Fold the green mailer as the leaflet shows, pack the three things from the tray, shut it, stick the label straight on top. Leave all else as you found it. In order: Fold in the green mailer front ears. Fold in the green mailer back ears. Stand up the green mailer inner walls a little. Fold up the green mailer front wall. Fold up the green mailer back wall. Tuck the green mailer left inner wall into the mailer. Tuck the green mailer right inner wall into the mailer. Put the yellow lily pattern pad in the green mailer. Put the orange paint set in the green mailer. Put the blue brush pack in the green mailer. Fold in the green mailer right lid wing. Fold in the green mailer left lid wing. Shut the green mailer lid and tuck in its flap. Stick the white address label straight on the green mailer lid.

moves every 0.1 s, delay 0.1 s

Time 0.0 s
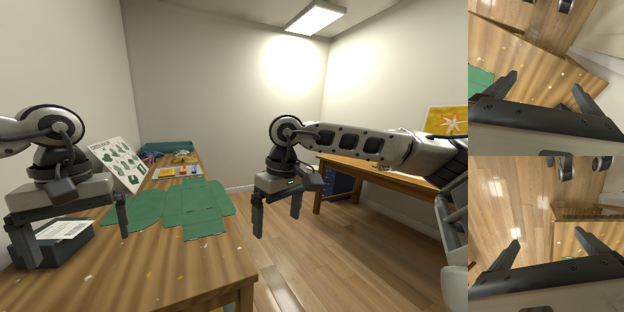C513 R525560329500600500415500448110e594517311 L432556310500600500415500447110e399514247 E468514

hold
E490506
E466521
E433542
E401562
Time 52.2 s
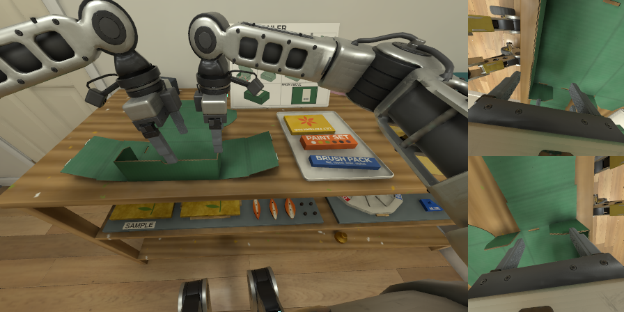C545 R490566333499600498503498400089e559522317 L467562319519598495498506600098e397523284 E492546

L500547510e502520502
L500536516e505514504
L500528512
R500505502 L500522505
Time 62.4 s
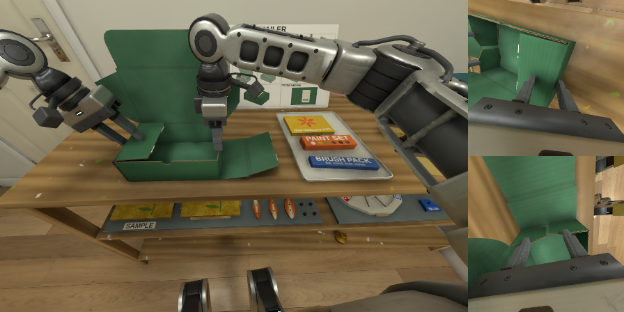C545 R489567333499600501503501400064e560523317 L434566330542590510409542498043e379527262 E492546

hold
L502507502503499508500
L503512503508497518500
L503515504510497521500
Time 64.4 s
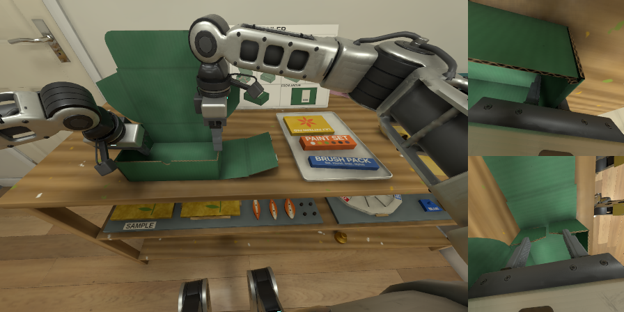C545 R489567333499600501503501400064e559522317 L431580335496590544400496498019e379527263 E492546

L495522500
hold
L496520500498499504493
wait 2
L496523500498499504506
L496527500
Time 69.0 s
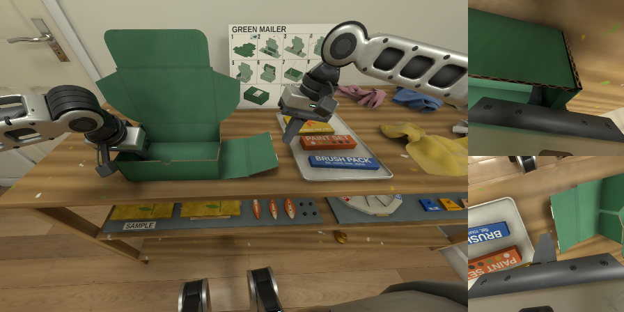C545 R534568332479598500402479498000e606526296 L430582334492591541400492498014e380527264 E492546

hold
R495522502500500505500
R491539502500500512500
R486531501499500518500
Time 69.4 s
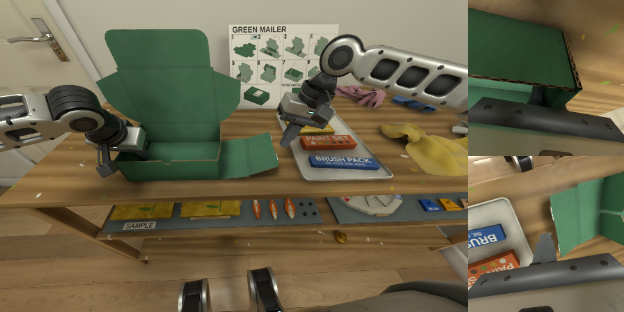C545 R533574332473596500404473499000e607528295 L430582334492591541400492499014e380527264 E492546

R480508501499500520500
R478485501500500518500
R477469501500500514510
R473464501500500509508e493490509
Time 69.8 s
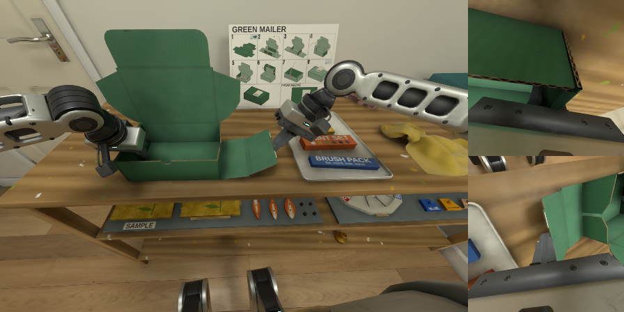C545 R525574332448586499414448499000e611534291 L430582334492591541400492498014e380527264 E492546

R470468501500500505518
R469477501
R469486501499500499540
R470496501499500497531
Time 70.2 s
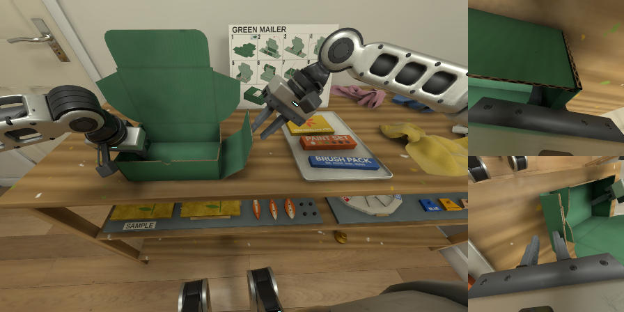C545 R512561332443582499418443499041e606530297 L430582334492591541400492498014e380527264 E492546

R471505501500500498537
R471514501
R471518501500500499483
R473514501500500501500
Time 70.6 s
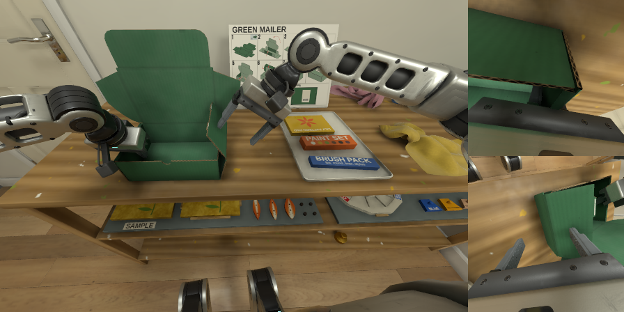C545 R499563332445583499417445499090e596529305 L430582334492591541400492498014e380527264 E492546

R475508500499500503461
R476504501500500504500e485503508
R477505501500500502493e485499508
R484505501504502491500
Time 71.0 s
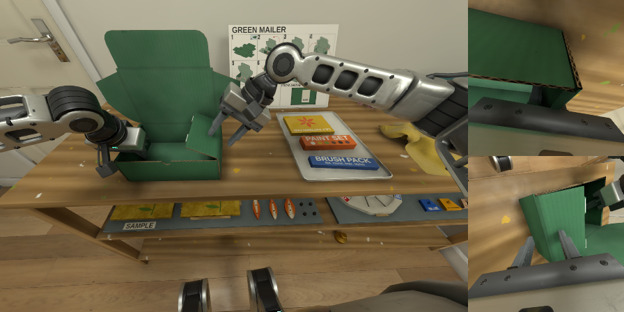C545 R489565332441581500419441499042e589532309 L430583334492591541400492498014e380527264 E492546

R494506501508504480500
R498504501506503485500
R500503502502502494500
hold
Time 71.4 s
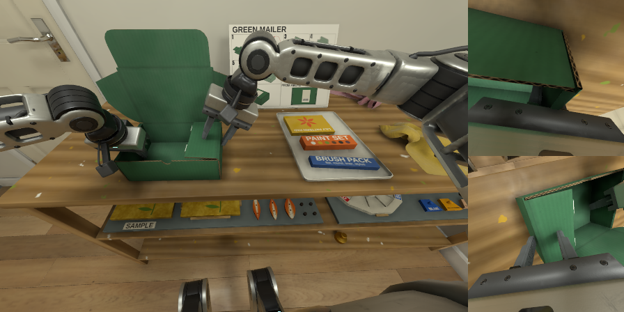C545 R486566332457590508410457498043e580525313 L430582334492591541400492498014e380527264 E492546

hold
R499507502504501491500
R497512503508503482500
R497514504511503479500
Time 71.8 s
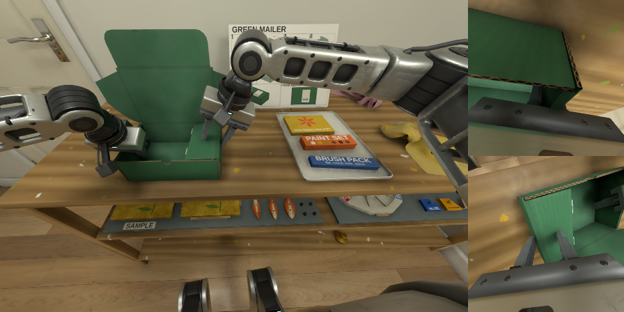C545 R486567332466593513406466498043e577523314 L430582334492591541400492498014e380527264 E492546

R498517506512502480496
R499521508512502482500
R500523509513502485493e471493502
R500526509512501492500
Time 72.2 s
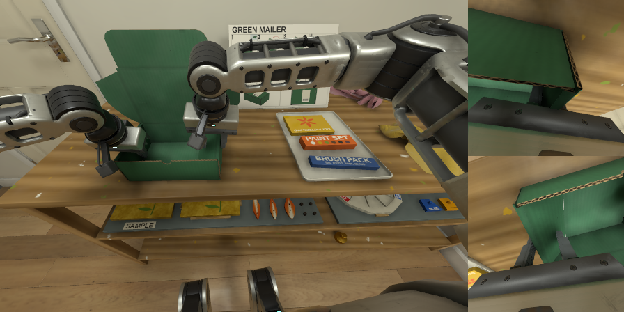C545 R486573334495595531400495498039e562517316 L430582334492591541400492498014e380527264 E492546

R501526508510500497490
R505519505505499498490
R507513503501500496468
R510508502500500493500
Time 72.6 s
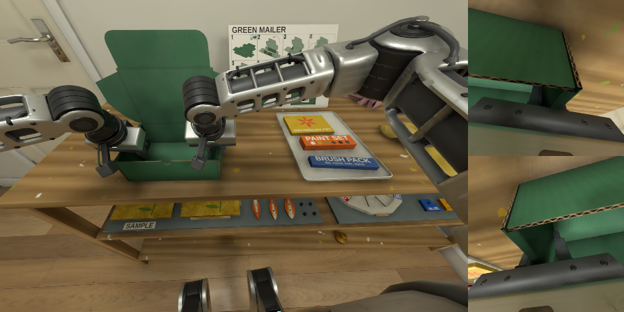C545 R487579336500591542400501498029e557517317 L430583334492591541400492498014e380527264 E492546

R512508502500501491500
R512508502500501491500
R511509502
R509513502
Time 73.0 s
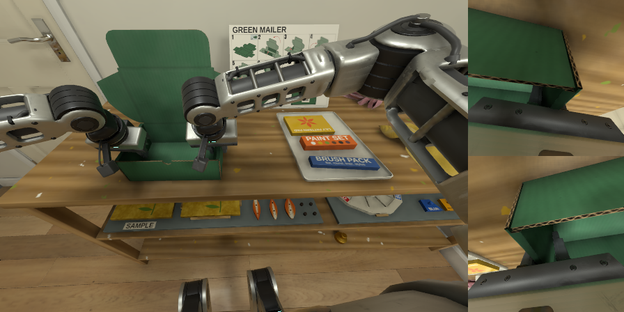C545 R488579336503590543400505497026e557516317 L430583334492591541400492499014e380527265 E492546

R509517502499502493490
R508521502499502493490
R508524502498501493490
R508526502498501494490
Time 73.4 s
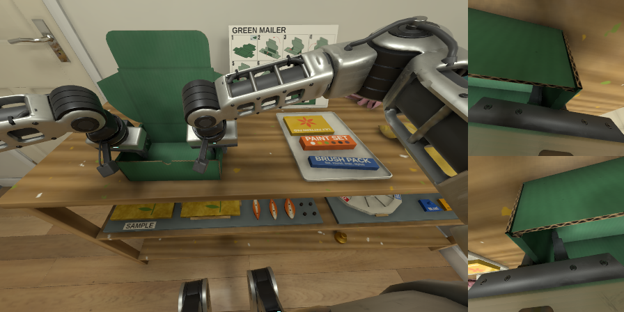C545 R489580336503590544400505497023e557517317 L430583334492591541400492499014e380527265 E492546

R507526502498501494490
R506524502498501494490
hold
R506522502
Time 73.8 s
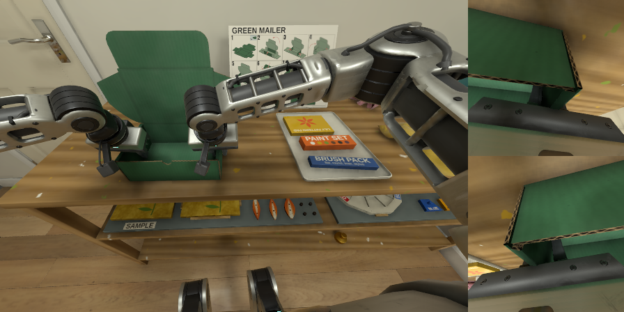C545 R489582336503590543400505497021e557518317 L430583334492591541400492499014e380527265 E492546

hold
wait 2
R505510502499501495504
R505501502499501496490e497493499
R505498502500501494490e495492499
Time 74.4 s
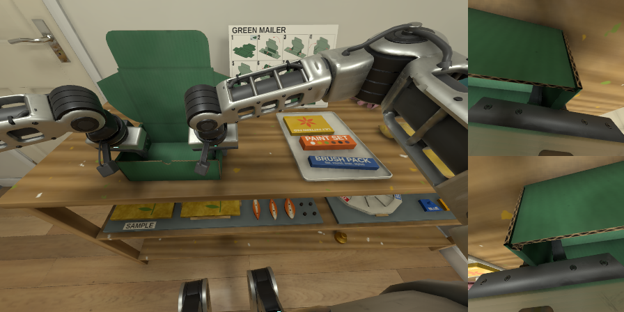C545 R489582336503590543400505497020e557518317 L430582334492591541400492499014e380527265 E492546

R505498503501501492500
R503499503501500494491
R501500502501500496492
R501504502501500497493
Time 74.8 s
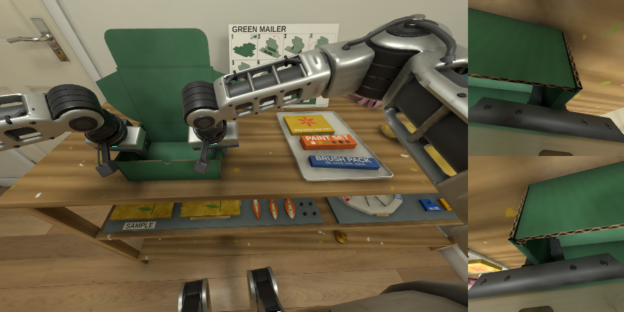C545 R490581335507590542400509498014e556516316 L430582334493591541400493498014e380527264 E492546

R501508502501501497496
R501511502
R501514502
R500519502
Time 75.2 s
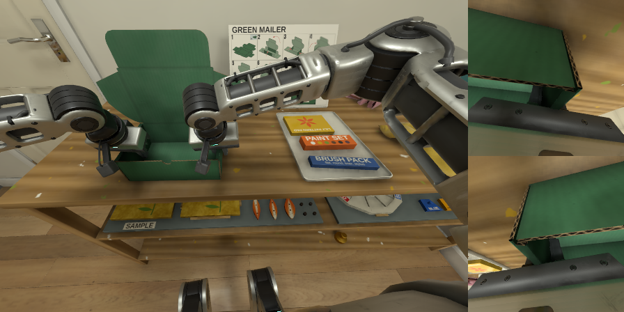C545 R490582336507590542400509498015e556517317 L430583334492591541400492498014e380527265 E492546

R501524501
R501524501
hold
R501523502501500496500
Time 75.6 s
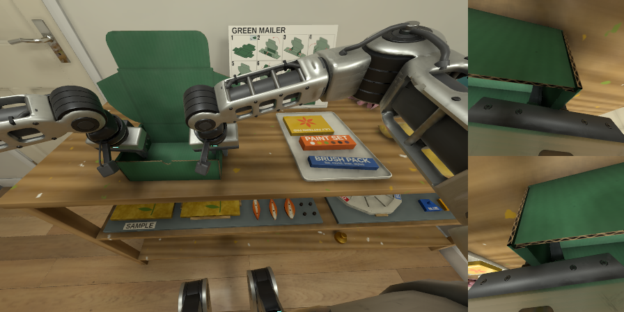C545 R490583336507591542400509498015e556518317 L430583334492591541400492498014e380527265 E492546

hold
hold
R500516502501500499510 L499508502501500500510
R499508502501500503500 L500503503502500497500
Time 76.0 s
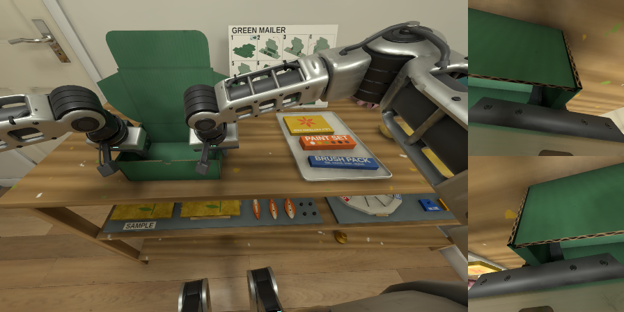C545 R490583336507591542400509498015e556518317 L430583334492591541400492498014e380527265 E492546

R498501502501500506500 L501498504503500496500
R500491502502501506500 L501491503502500495500
R500474496500500504500e508485497 L500475496499500497500
R500460487497500501500e505475495 L499460488496500499500
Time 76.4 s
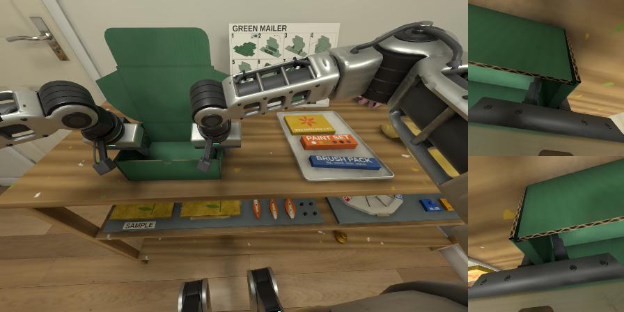C545 R490581335501591541400501499025e561517316 L431580334499591541400499499024e379527262 E492546

R501455483495500500500 L500455484495500500500
R504459485494497499526 L499459485495502500504
R519470491491482496500 L494470491497515500500
R536482497489466493540 L490482497499528500504e492497483
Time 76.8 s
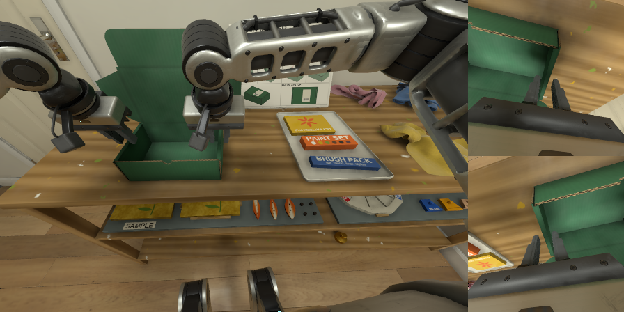C545 R491562329499594535400500497035e563508314 L431562328500594535400500500028e379520260 E492546

R545488501487459493527 L488488499500535500500e493500484
R547488501487458492528 L488489499500536500503e494502487
R547488502488458492500 L487489498500536500500
R548489505489458492507 L487489498500536501504
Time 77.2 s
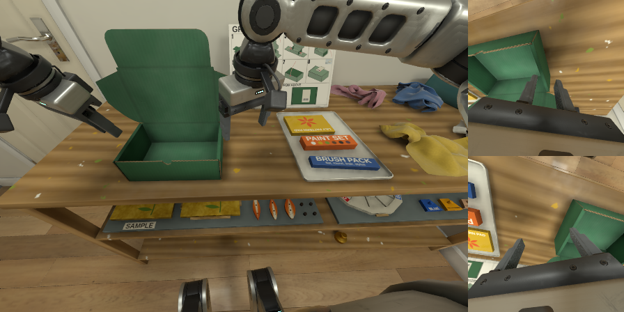C545 R508555328495599515418504443103e582510309 L426555327516594531411501546035e376520253 E492546

R549494518493463493500 L487489498500537501500
R548499533499469495500 L487489498500537500503
R546503542503474496500 L486488498501536498500
R544504546506477497500e515505491 L485487499503534495503
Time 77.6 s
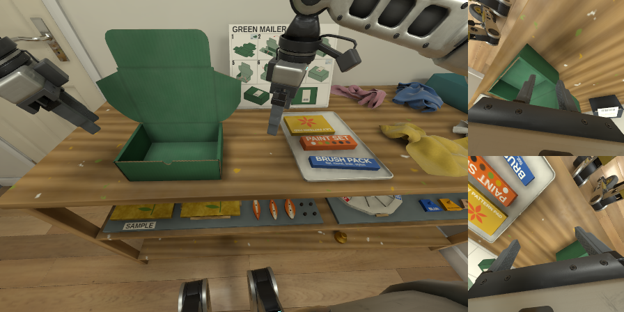C545 R530552336499600503460503408110e593514304 L420550326530594517449501586042e376521254 E492546

R543505547507479498500e513505492 L484487502506525486500
R542505547507479498500e510506494 L484487506508515476500
R542513543506482498500e508509496 L486488509509503470500
R540523539504487499500e507511496 L489490511508493467500
